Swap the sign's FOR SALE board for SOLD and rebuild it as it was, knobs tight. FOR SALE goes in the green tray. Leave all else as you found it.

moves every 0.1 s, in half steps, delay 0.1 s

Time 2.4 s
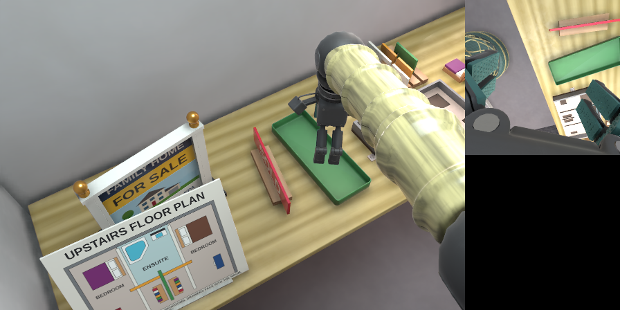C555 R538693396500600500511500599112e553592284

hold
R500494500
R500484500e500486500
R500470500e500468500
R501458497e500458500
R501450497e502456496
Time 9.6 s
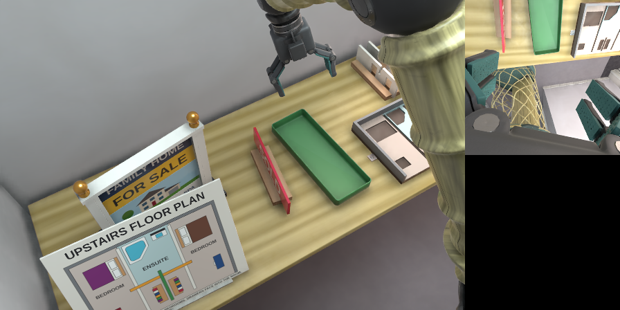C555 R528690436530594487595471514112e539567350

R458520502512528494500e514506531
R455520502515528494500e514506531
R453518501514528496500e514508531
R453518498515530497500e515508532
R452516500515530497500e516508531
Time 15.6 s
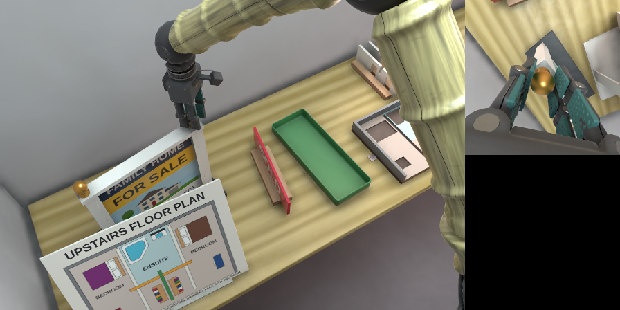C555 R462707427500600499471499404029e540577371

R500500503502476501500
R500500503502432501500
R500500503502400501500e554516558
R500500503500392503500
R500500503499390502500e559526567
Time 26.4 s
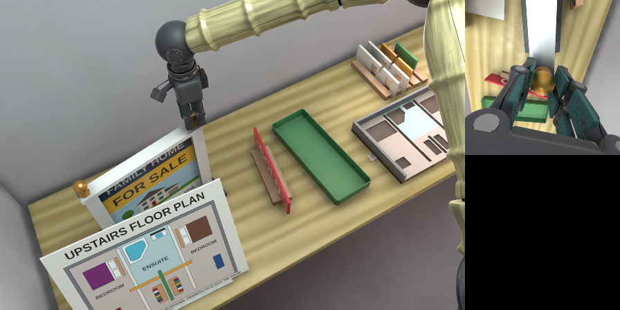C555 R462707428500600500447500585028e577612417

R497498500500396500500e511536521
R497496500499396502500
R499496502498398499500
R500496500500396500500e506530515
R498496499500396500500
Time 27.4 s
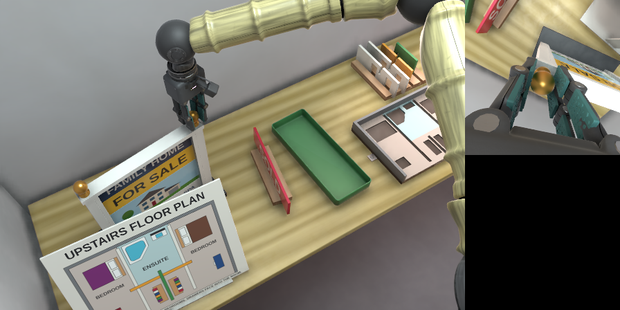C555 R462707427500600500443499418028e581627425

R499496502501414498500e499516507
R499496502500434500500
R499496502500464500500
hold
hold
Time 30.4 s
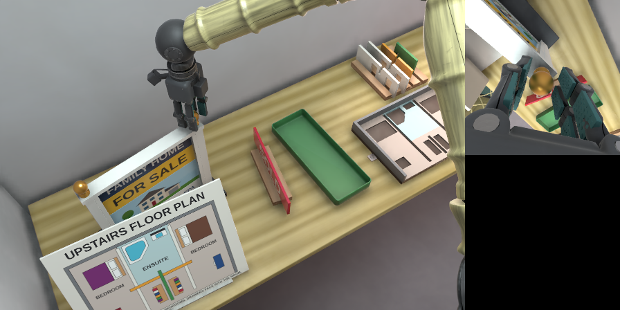C555 R462706428500600500559500581042e571601409

R500498497500608500500e473458463
R501498498501608498500
R500500500501608498500e466458456
R498500499500608500500
R501500498500608500500e461462449
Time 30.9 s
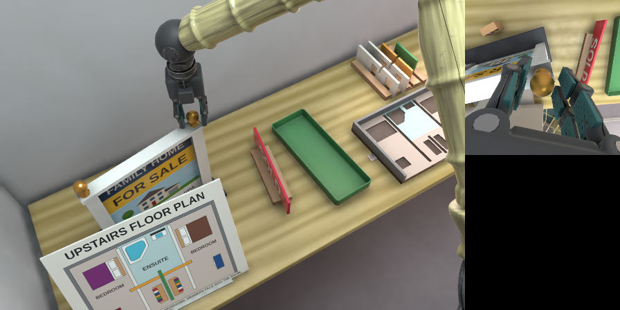C555 R462706428500600500599500490042e562589397

R501498498500608500500
R500498497500608500500e455466441
R498498499501608498500
R500498500501608498500e449472439
R500498500501606498500
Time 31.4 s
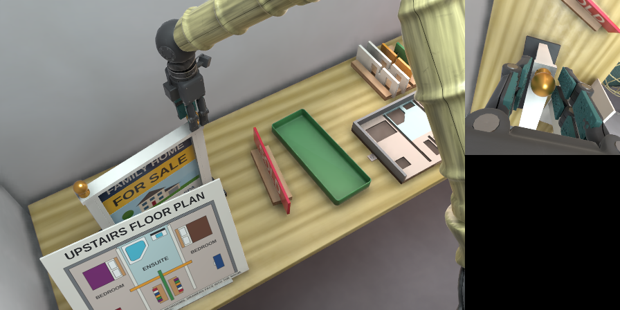C555 R462706428500600500542500409042e549580381

R501500498500604500500e447482441
R501500498500590500500
R501500498500566500500e446490439
R500498500500536500500
R498498499
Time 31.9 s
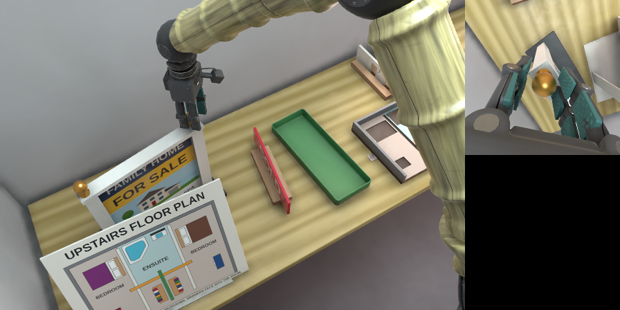C555 R462706428500600500472500404042e536577366

hold
hold
R498500499501500498460
hold
R500498497
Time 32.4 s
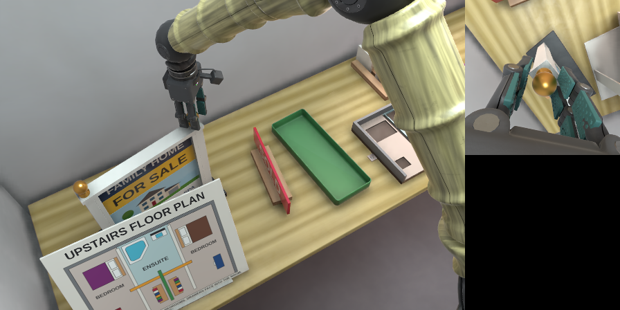C555 R462706427500600500471500404029e536577365

hold
R502498501500474500500
R502498501500430500500
R502498501499400502500e557510563
R502498501499394502500
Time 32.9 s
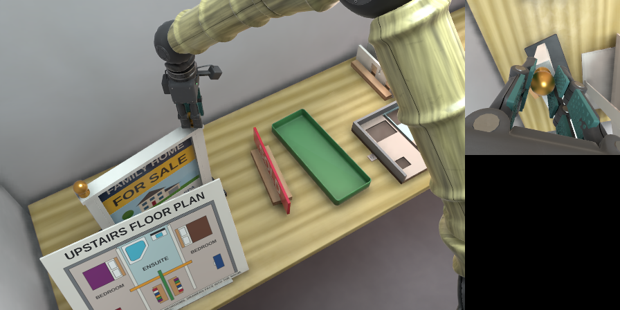C555 R462706427500600500515500401028e542578372

R502498501499390502500e562520570
R502498501499392502500
R500496503497392500500e558530569
R500496503497390500500
R500496503497392500500e553540565
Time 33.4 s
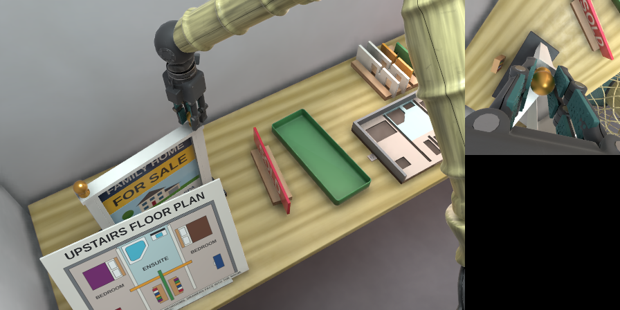C555 R462706427500600500593500464028e557584390

R499496502499392502500
R499496502499392502500e545544559
R499496502500392500500
R499494502500390500500e539546551
R499494502499392502500
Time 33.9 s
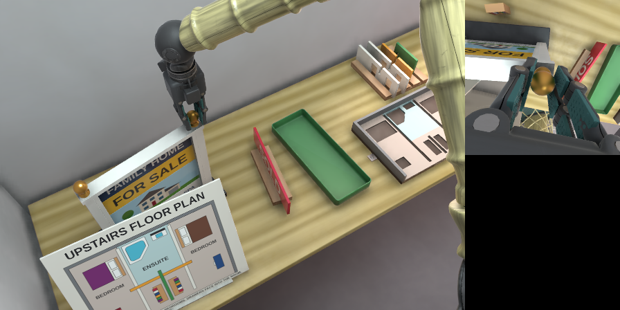C555 R462706427500600500579500562028e568596404

R499494502500392500500
R499494502500390500500e526544538
R499494502500392500500
R499494502500392500500e521542532
R497492500500390500500
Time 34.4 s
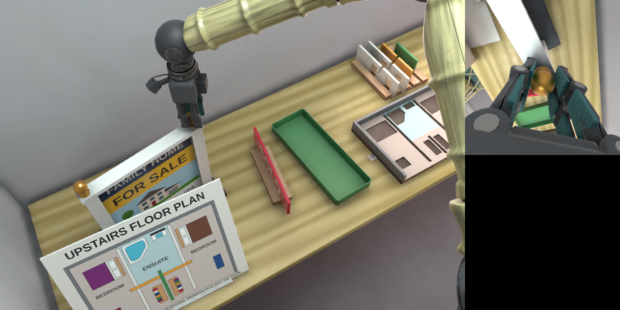C555 R462706428501600500487500599028e575607414

R497492500499392502500e519538525
R497492500499392502500e517538524
R500492500499394502500e514536521
R498492499499398502500e514532518
R498492499500396500500e512530517
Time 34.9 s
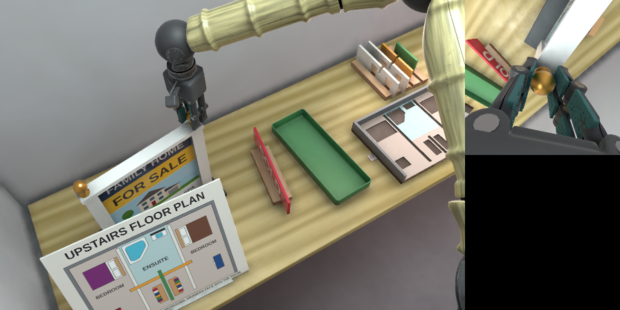C555 R462706428500600500409500542028e578617420

R498490499500396500500e508528516
R498490499500396500500e507526513
R498490499500396500500e504524511
R500490500500396500500e504522511
R500490500500396500500e503520510
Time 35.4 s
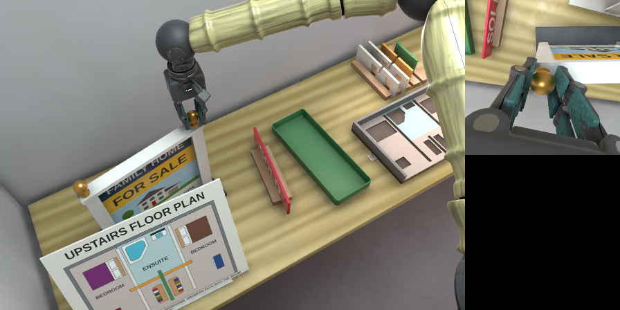C555 R462706428500600500416500446028e581624424

R500490500500398500500e501520508
R500490500500400500500e502518507
R500488500500416500500e501514506
R498496499501436498500e499512504
R500500497501464498500
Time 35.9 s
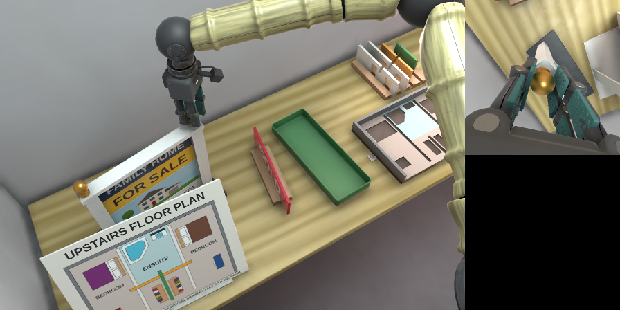C555 R462705428500600500483500402028e581629426

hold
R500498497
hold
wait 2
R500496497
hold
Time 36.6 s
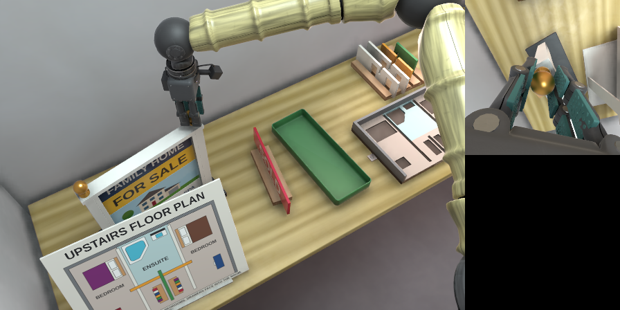C555 R462705428500600500488500401028e581629426

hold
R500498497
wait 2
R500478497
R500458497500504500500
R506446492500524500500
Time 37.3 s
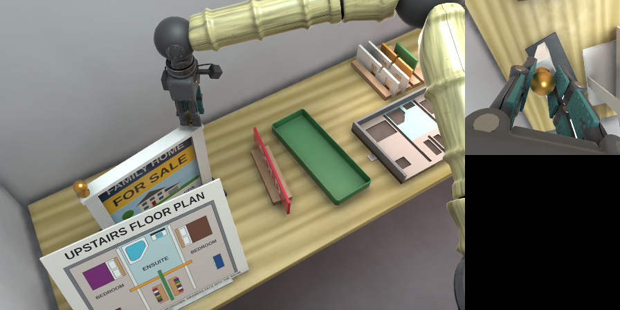C555 R462702428500600500487500401029e582627425

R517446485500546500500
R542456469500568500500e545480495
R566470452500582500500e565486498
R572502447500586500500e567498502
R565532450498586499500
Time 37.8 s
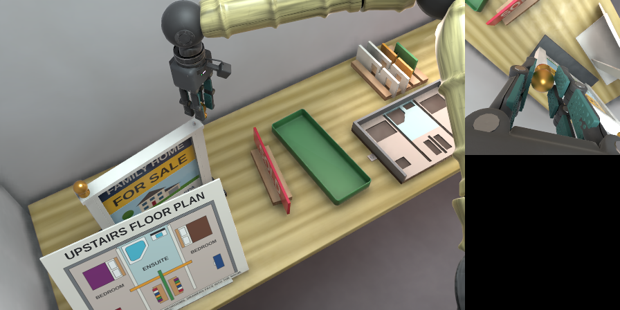C555 R473691420499600501435500424029e595623424

R559560455498586499500
R555574459498588499500
R555578459498586499500e538522507
R553576458500584500500e534528509
R553580458500586500500
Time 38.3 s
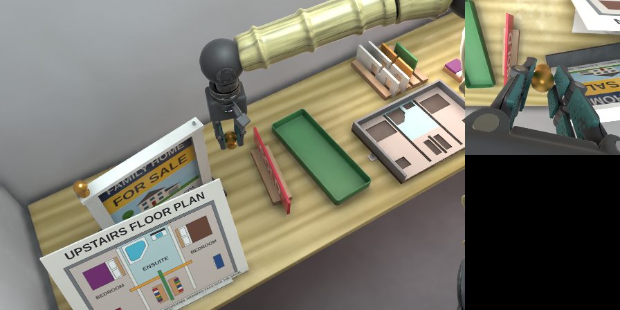C555 R489710408500600500400500496029e606628426

R552578460497586500500
R552578460497586500500e526526505
R552578460500586500500e525528507
R554578461500586500500e521528506
R552578460498586499500e518528506
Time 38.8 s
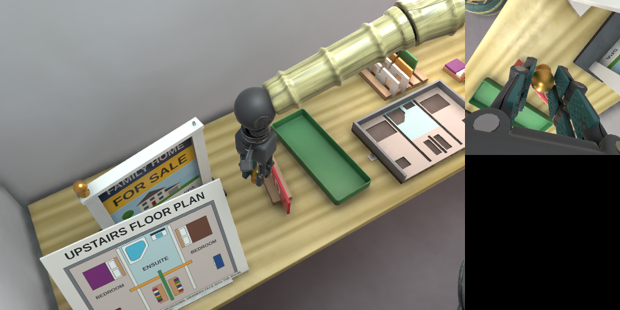C555 R503732397499600501429499570029e614635427

R553578458498586499500e517532508
R552578460498586499500e518536509
R554578461500586500500e514538508
R552576460500584500500e514540508
R549574460500582500500e511540509
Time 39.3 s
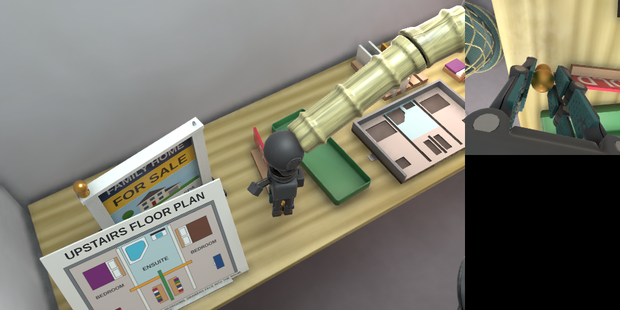C555 R518755387500600500503500600029e617645430

R540576468498582499500e498540509
R530580478498578499500e489534511
R516572487500554500500e474526510
R505556494500524500500
R501540498500508500500
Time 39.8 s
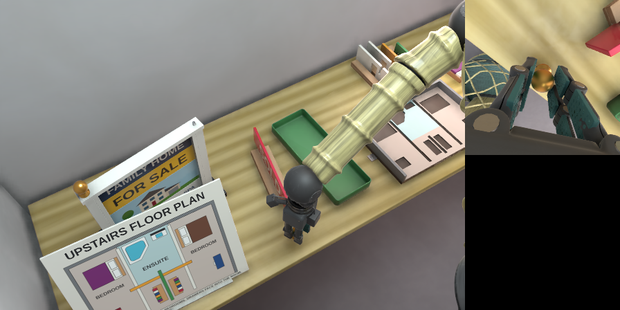C555 R527776380500600500562500579029e612653432

R500526500
R501512498
R501512498
hold
hold
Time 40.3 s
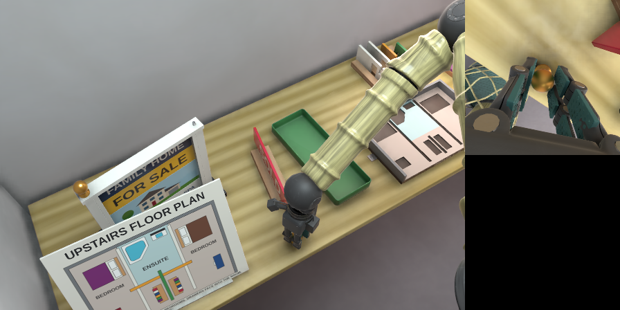C555 R526780381500600500563499578029e610653432

R501512498499500502530
hold
R501508498
hold
R500484497
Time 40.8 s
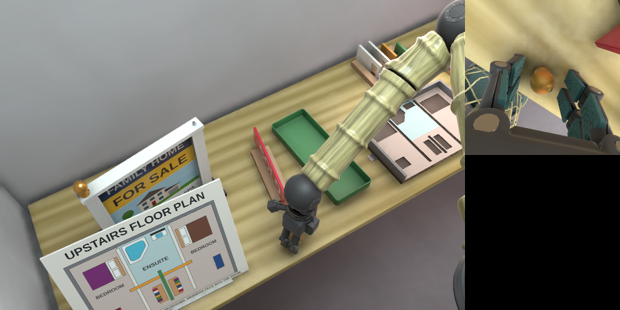C555 R527781381500600500563500578059e610654433

R498462499
R500438500500504500500
R500418500501516498500e560498492
R498404499501526498500e560502489
R496398499500532500500
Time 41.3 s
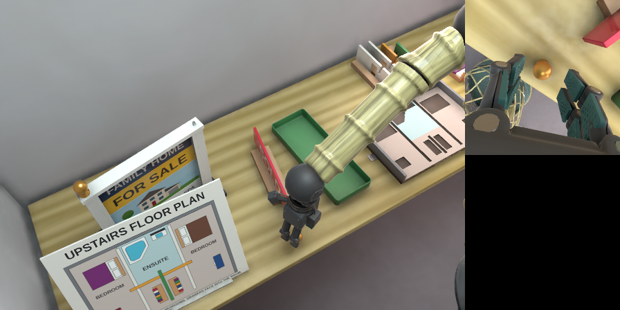C555 R527766380500600500569500572059e623653430

R490394500500536500500
R483394499501538498500
R474396500500538497500e498460493
R466400498500538497500e482450494
R457402499501538498500
